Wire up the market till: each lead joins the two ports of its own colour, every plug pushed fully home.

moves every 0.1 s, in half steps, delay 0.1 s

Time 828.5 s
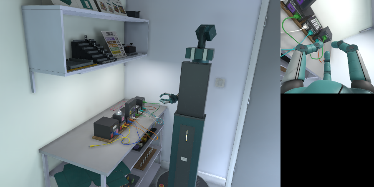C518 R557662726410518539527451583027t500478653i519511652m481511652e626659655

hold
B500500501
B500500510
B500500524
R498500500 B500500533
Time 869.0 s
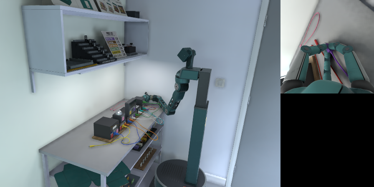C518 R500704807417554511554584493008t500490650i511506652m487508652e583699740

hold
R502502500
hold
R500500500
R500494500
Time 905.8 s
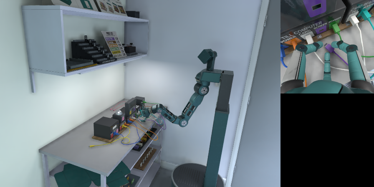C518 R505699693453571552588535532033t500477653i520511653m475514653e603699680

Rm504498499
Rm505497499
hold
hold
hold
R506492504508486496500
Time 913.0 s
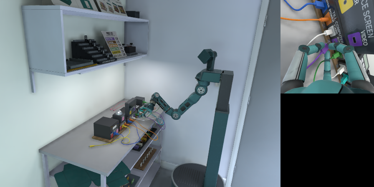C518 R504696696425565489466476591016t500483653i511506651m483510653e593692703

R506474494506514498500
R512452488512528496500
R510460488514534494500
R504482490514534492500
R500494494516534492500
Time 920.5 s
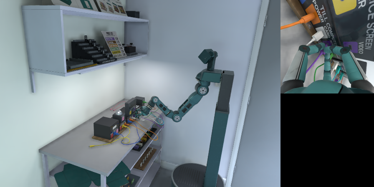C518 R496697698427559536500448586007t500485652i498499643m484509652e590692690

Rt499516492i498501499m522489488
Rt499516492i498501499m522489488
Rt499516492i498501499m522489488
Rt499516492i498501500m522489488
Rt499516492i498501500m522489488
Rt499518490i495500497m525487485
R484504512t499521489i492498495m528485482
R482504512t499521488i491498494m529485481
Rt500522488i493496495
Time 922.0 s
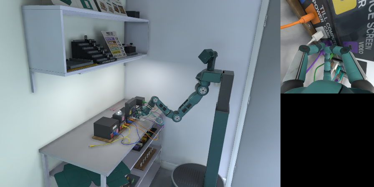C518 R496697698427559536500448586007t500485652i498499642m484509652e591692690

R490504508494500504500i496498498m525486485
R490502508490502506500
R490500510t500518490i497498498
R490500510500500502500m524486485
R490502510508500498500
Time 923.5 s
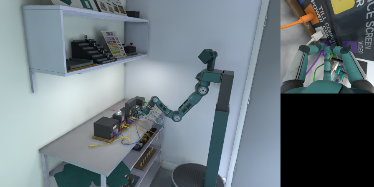C518 R495696698427559535501449586007t500485652i498499642m484509652e591692691

hold
R486506510t500520489i494497496m528484482
R484506510t500522488i492496494m530483480
R484504510502502502500m530483479
Ri492496494
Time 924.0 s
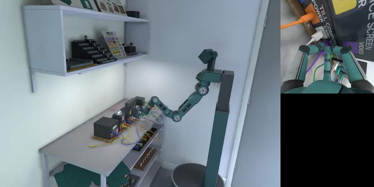C518 R495697698427559536500448586007t500485652i498499642m484509652e590692690

hold
Rt500522487
hold
R484504510
R482504510
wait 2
R480506512t500524487i491495494m531482478
R478506514t500524486i491495493m532482477
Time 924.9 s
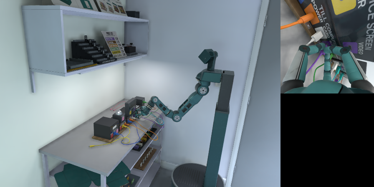C518 R495697698428559536501448586007t500485651i498499642m484509652e590692690

hold
hold
R480506512
hold
R482506512502500504500t500518490i494497496m525485484
R486506508506500514500t500506497i498499499m509495496
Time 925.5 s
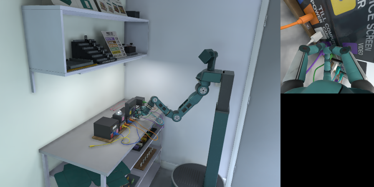C518 R495697699428559536501448586008t500485651i497498641m484509652e590692690

R490506506512500526500t500499500i501500500m500500501
R494508504513500532500t500499500i502501500m499500500
R498508502513500532500t500499500i503502501m499501500
R502508502513500532500t500499499i503502501m498501499
R502510502512500530500t500495500i509505504m495503500
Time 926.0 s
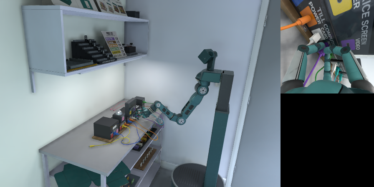C518 R494696698416536541514442580009t500482652i498499641m483510653e600698689

R504508502508500518500t500493500i515508508m493504500
R504508502t500492501i516509509m491505501
R502508500t500492501i514508507m490506501
Rt500492501i509505504m490506502
R504508500i506503502m489506502
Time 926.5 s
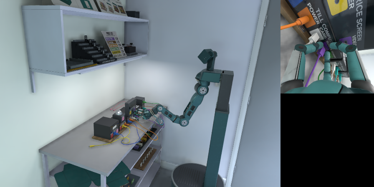C518 R495696698413524543521440577025t500478651i517510651m482511650e608702688

Rt500493502m489506503
Rt500494502m489506503
hold
hold
R508504498494498504500t500501501i500500501m500500502
R518502496488496510500t500502500m501499501
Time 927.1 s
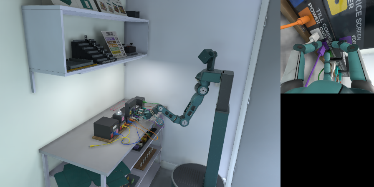C518 R496695698413524542521441578034t500474652i521512652m477513652e608702688

R526504494486494512500t500503500m503498500
R530510492486494512500t500506498i493496497m507496497
R524516492t500512495i483490492m515491493
R516520494t500503500i497498500m503498500
R508520496t500500502i500500503m500500503
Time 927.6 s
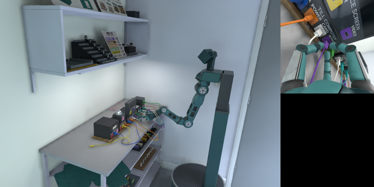C518 R502698696409521537523451584013t500484649i511506649m487508649e618705688

R502518498t500499503i503501504m498501504
Rt500503501i498499501m502499501
R498502500t500504500i496498500m504497500
Rt500505500i496497500m505497500
Rt500505500i496498500
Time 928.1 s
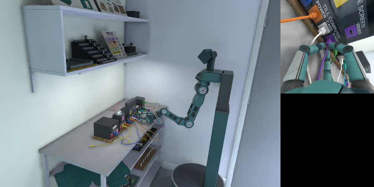C518 R503701696409521537523451584012t500485652i511507652m487508653e620706688

Rt500505500i495497500m505497500
Rt500505500i495497500m505497500
Rt500505500i497499500m505497500
Rt500505500i500500499m501499499
R496498502500500502500
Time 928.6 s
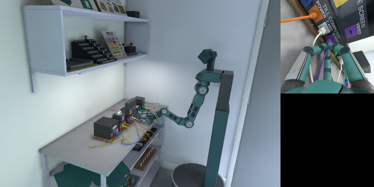C518 R503701696409521537523451584002t500492653i508505654m491505654e620706688

R494496504500500504500t500507496i489494494m511494494
Ri489494495
Rt500506496i489494495m512493494
Rt500507496i488493494m513492494
Rt500508496i487493493m514492493
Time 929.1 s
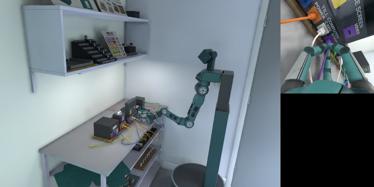C518 R503700696409519536523451584001t500493653i507504653m491505653e620706688

R494502504t500509495i486492492m515491492
R488502506502500502500t500510495i485491491m516491491
R484500508t500511494i484491490m517490490
R484500508502502502500t500512493i483490489m518489489
Rt500513493i482490488m519489488
Rt500513492i481489487m520488487
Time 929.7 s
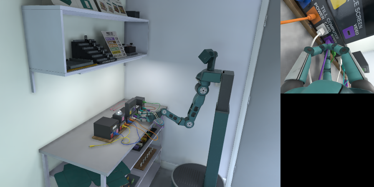C518 R502700696409517537525451583000t500493652i507504653m491505653e620706688

Rt500514492m521488487
Rt500515491i479488485m522487485
Rt500516491m523487485
R482502510t500517490i478487484m524486484
R480502510i477487483m525486483
Rt500518489i476486482m526485482
Ri475485481m527484481
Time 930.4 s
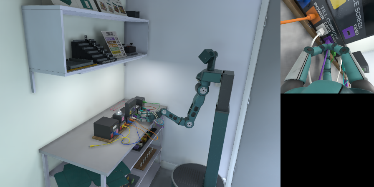C518 R502700696409517537525451583000t500493652i506504653m491505653e620706688

Rt500520488i474485480m528484480
Rt500520487i473484479m529483479
R480504510t500521487i472484478m530483478
R478506512t500522486i471484477m530482477
R474508512t500522485i471483475m531482475
R472504508t500523485
R480500506
R482498508
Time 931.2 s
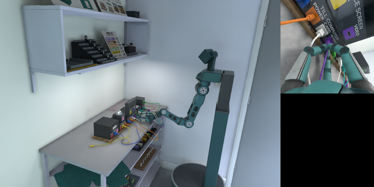C518 R501700696409517537525451583000t500493652i506504653m491505653e619705688

R482498512
R484500514
R484504516
R484504514
R482504510500500500500
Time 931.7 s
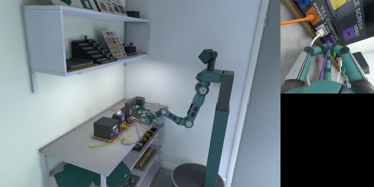C518 R501700696409517537524451583000t500493652i506504653m491505653e619705688

hold
hold
R490502504t500521486i472484476m530483477
R498500500t500511492i483490486m519489486
R500498500t500494498i502501496m501499496
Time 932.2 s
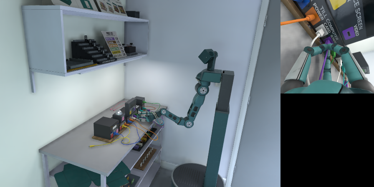C518 R501699696409517537525451583000t500493652i506503653m491505653e619705688

R502498500498500498500t500485501i513507500m490506500
R506498498498500498500t500483502i514508501m489507501
R512498494498500498500t500485502i512507502m489506501
R524500490500500496500t500491501i505503501m496502501
R536498485t500495500m499500500
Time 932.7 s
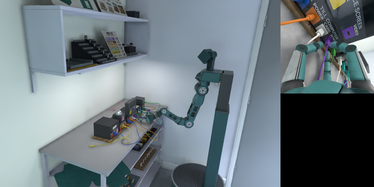C518 R502699696409519537524451584027t500477653i518511652m481511652e620706688

R554492477t500498500
R566482473t500503500
R568460473500500502500t500505500
R560444475500500504500
R536462487
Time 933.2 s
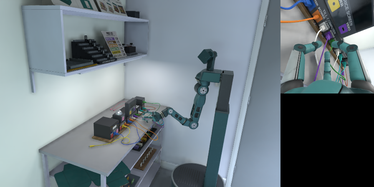C518 R517694690409519537523451584030t500475653i520511653m480511653e631708687

R510486496t500501500
hold
hold
R492472516486506504500t500501500i499500500
R485444532472510506500t500504498i495497498m505497498
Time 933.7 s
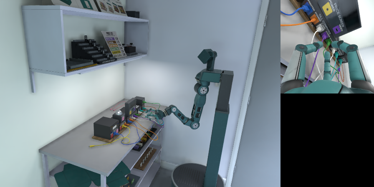C518 R522689688409519537524451584029t500477653i520511653m480511653e633708687

R485434540468510505500t500501500i499499500m501499500
R487436542468510505500
R491442548466512505500
R497446554466512505500
R505454560468512505500
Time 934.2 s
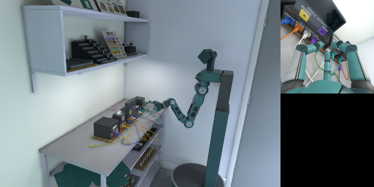C518 R519673698412525539535479591025t500479653i518510652m482510652e619705689

R511464566468512505500
R517472568466512505500
R521480570468512505500
R523486572468512505500
R525490572468512507500
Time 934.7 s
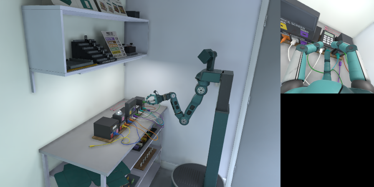C518 R522664717415534539545510589026t500479653i518511652m482511652e612703698

R527492570468512507500
R527496570466512505500
R525496572466512505500
R525498572468512505500
R525500572468512505500
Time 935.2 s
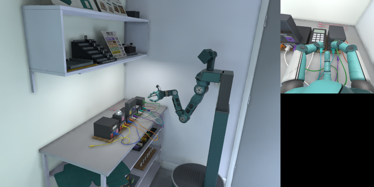C518 R529662736416541536552540575026t500479653i518511652m482511652e614702707

R523500574468512505500
R521504574468512505500
R521508572468512505500
R519514572468512505500
R515524570468512505500
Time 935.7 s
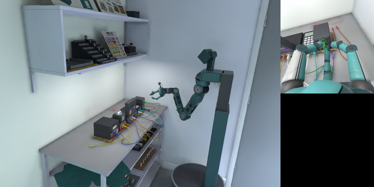C518 R536663757418548531557563553026t500479653i518511652m482511652e617700717

R507538562468512505500
R501550552468512505500
R495562536468512505500
R488570520468512505500
R480570504468512505500
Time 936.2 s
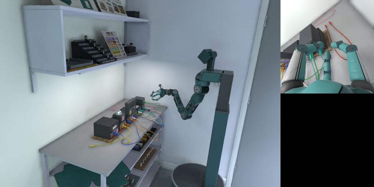C518 R537675772418552524557578524026t500479653i518511652m482511652e621700718

R474568488468512505500
R468558471468512505500
R467546461470510506500
R478526472482506504500
hold
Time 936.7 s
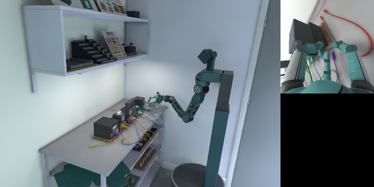C518 R530692767417554516554584493026t500479653i518511652m482511652e623704709

hold
hold
hold
hold
R500508486
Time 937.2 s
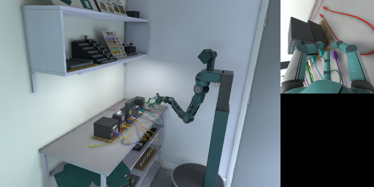C518 R529693766417554516553584490026t500479653i518511652m482511652e624704708

R500516472
R503518466
R503520468
R500526478
R500532490498500500500
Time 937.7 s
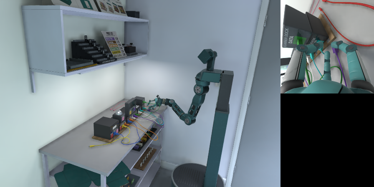C518 R529698759417554516553584491026t500479653i518511652m482511652e627706703

R500530496
R500522498
R500514500
R500510500t500503500i498499500m502499500
Rt500505500i496498500m507496500
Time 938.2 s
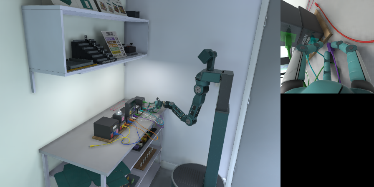C518 R529704758417554515553584490025t500479653i518511652m482511652e629706700

R502502500t500506500i496497500m504498500
R502502500t500506500i495497500m505497500
Rt500505500i495497500m504497500
R502502500t500501499i498499499m502499499
Rt500505498i493496497m507496497
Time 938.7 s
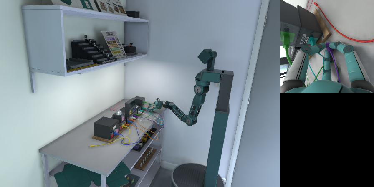C518 R530704758417554515553584490012t500487653i514508653m487508653e629706700

R500502500t500506497i491495495m509495495
R500502500
hold
R500500500
R500496500
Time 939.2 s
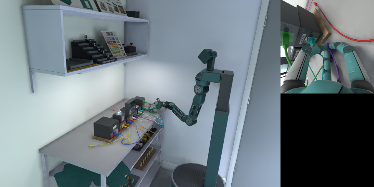C518 R530705758417554515553584490008t500491650i513507653m488507652e629706700

R502488502
R508478514
R516470526
R523466536
R525466540
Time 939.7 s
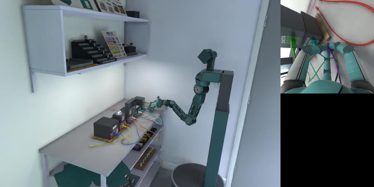C518 R532700762417554515553584490008t500492650i513507653m488507652e628706702

R516480526
R506492510
hold
hold
hold
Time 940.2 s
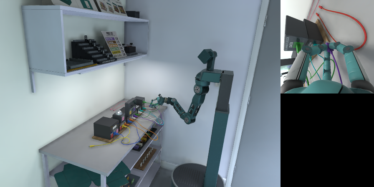C518 R535696767417554515553584490008t500492650i513507653m488507652e627705706

R500492498e500492500
R500476498e500476500
R500460500e498462502
R500450500e498458504
R500452500e498458502
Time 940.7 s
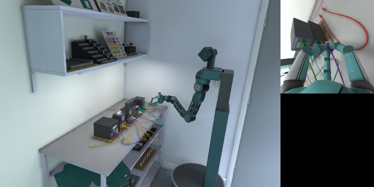C518 R535688767417554515553584490008t500492650i513507653m488507652e627698706

R500456500e498458502
R500458500e500458500
R500458500e500458500
R500462500e500458498
R500474500e502460496
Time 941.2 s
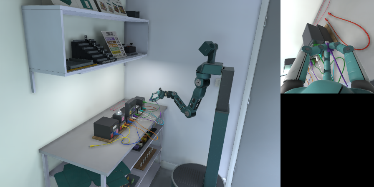C518 R535677767417554515553584490008t500492650i513507653m488507652e627689707

R500490500
hold
hold
hold
hold
R510476480512500492500
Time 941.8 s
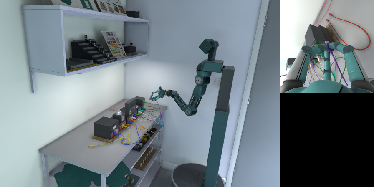C518 R535675767417554515553584490008t500492650i513507653m488507652e627684706

R519456462524502484500
R517454450528502480500
R511460444528502480500
R501470440528502482500
R491480438528502482500
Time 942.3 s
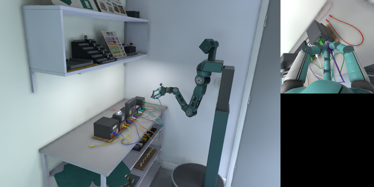C518 R539666757425560528564577505008t500492650i513507653m488507652e627685702

R483486436528502480500
R479494434528502480500
R475500436528502482500
R471502438528502482500
R469506439526502482500
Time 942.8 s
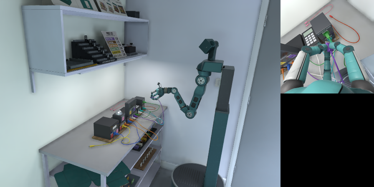C518 R535663740437562547576560523008t500492650i513507653m488507652e625685695

R469508441526502482500
R467510441528502482500
R465512441528502480500
R465516443528502480500
R465518443528500482500
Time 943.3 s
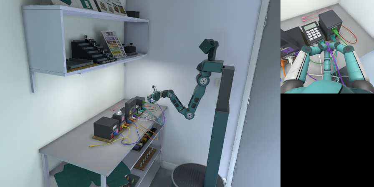C518 R526665723449557564586538534008t500492650i513507653m488507652e619684689

R465520443528500482500
R465520443528502482500
R465522443528502482500
R465524445528502482500
R465526447526502482500
